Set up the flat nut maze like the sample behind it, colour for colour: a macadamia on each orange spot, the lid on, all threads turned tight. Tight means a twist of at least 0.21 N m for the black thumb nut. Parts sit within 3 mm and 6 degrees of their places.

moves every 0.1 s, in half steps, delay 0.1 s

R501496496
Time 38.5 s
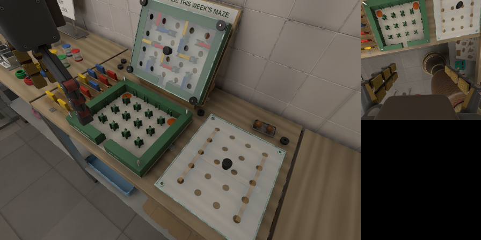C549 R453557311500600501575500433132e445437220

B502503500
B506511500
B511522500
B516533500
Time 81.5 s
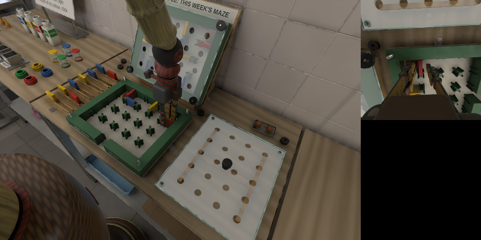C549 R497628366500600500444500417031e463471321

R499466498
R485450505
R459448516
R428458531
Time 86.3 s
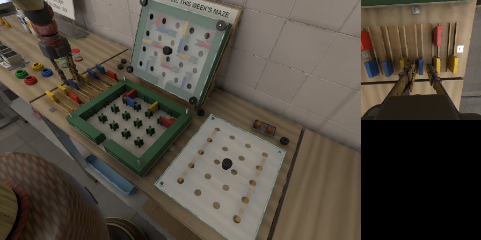C549 R385629420500600500443500418032e401484349

hold
hold
hold
hold
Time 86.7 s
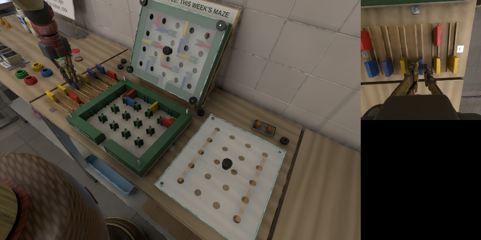C549 R385629420500600500443500418012e401484349

hold
R499494496
R499476496500500500505
R501454496
R510434492
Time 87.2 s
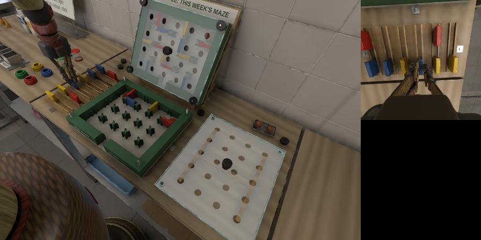C549 R385627420500600499443500418011e401483348

R524426485500498500500
R544434474500490500500
R565450462500478500500
R585468451500464500500
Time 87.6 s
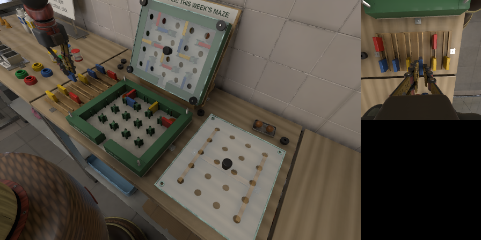C549 R390614417500600500446500416011e404473342

R599480444500454500500
R607490437497444499500
R609496436497436499500
R608496439499432498500
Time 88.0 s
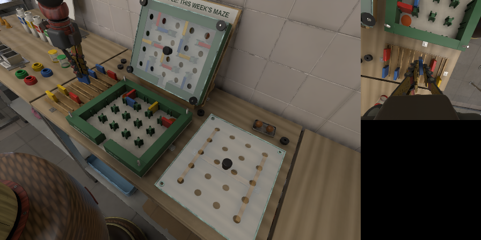C549 R410610406499600500475500403011e415466334

R609496436500430500500
R609496436500428500500
R609496436499428498500
R609498436499430498500
